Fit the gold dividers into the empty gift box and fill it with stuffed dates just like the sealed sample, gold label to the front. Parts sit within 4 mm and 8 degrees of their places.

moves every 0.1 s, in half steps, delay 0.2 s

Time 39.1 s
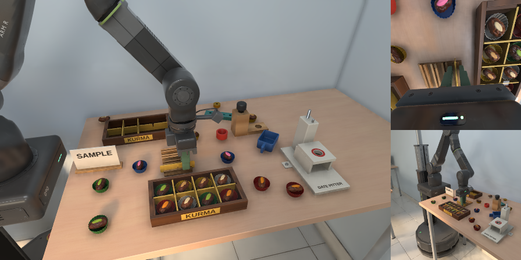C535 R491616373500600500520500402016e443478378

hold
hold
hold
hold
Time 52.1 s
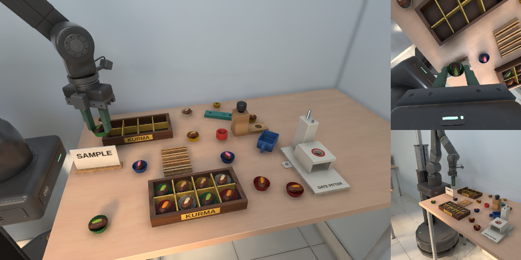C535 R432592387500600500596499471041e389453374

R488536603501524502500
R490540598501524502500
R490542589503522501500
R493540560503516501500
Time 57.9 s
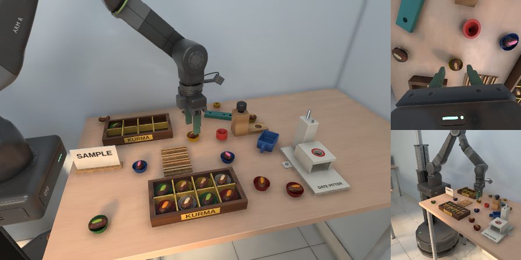C535 R496609408500600500541500409053e438480396

R497524499
R497518499
R499512498
R500506500
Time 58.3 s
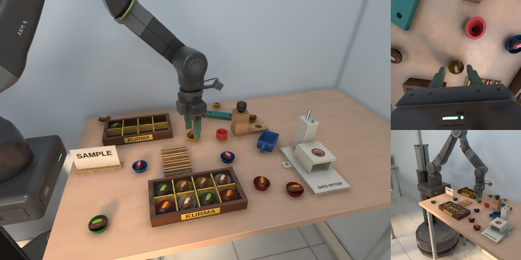C535 R496615408500600500544500410053e440483398

hold
hold
R499498498502498499486
hold
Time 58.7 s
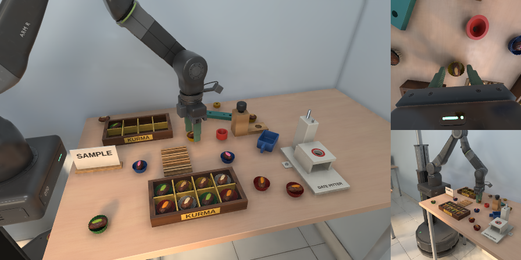C535 R496617409500600500544500410053e441484399

R497498499500500500500
R497498499
hold
hold
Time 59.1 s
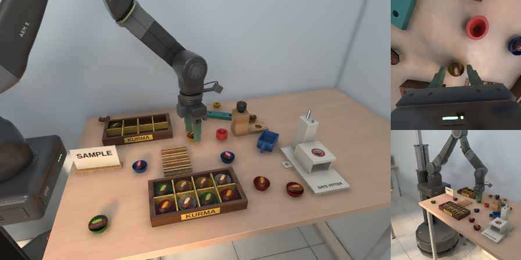C535 R496617409500600500544500410045e441484398

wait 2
R497478499
R496456500
R486444503500496500500
R471446506500492500500
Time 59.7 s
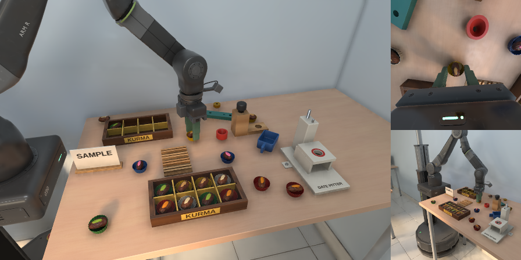C535 R496615409500600500544500410041e440483398

R447460512500486500500
R428476517500480500500
R413488523500476500500
R406496524500474500500
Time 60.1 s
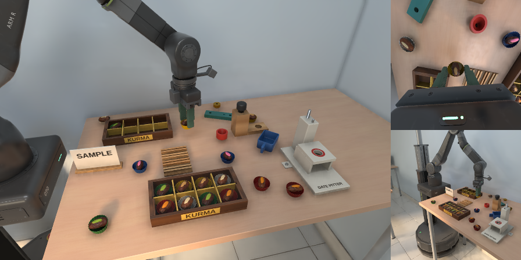C535 R489604410500600500550500413041e431475396

R402500524500474500500
R402500524500474500500
R402498524501474502500
R404498523501474502500
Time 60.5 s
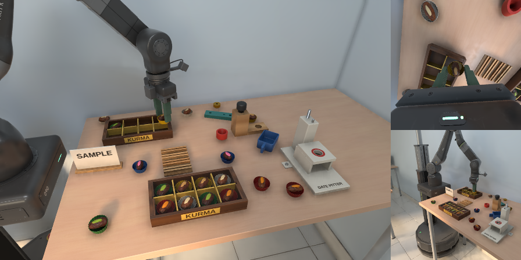C535 R467603416501600500567499426041e416467399

R410502522500476500500
R420506519500478500500
R446512513501486502500
R473518505501492502500
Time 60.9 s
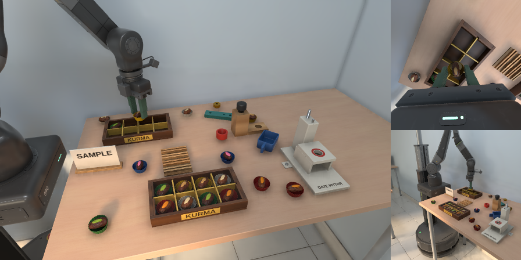C535 R449603421501600500579499438041e408464401

R489514501
hold
hold
hold
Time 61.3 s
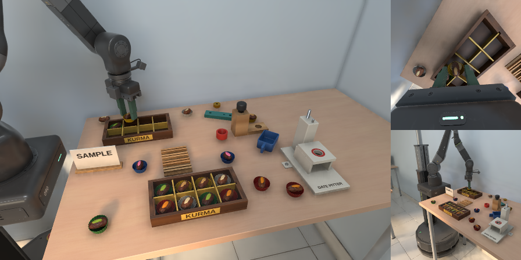C535 R441607423500600500583500444041e405465404

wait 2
R502512499
R502524499
R499524498
R498518496500500500512
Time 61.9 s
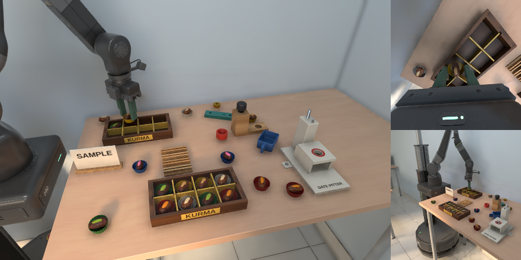C535 R441608423500600500583500444041e406465405

R499508498
hold
hold
hold
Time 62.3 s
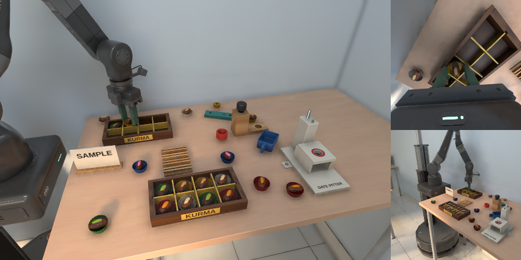C535 R441612423500600500583500444041e409468408

R499500498
hold
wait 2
R504482500
R516466501500498500500
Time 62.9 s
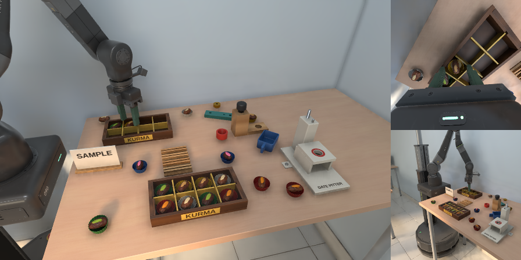C535 R441612423500600500583500444053e409468408

R544470502500494500500
R573482507500490500500
R595492509500486500500
R605496511500486500500
